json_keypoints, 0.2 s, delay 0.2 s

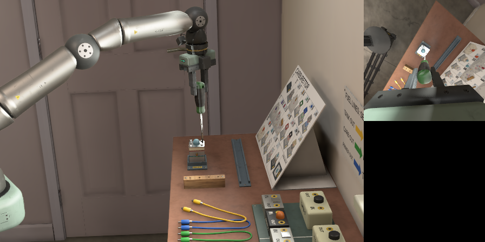R 739 -72 262, 1 0 -100, 100 8 1, 33. Base. Camera -308 -1557 845, 51 78 -35, 82 -56 -5
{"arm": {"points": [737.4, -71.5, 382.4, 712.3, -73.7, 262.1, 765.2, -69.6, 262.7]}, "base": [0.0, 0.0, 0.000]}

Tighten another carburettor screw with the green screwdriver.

{"arm": {"points": [735.2, -72.0, 383.4, 724.0, -92.1, 263.3, 748.1, -51.6, 263.5]}}
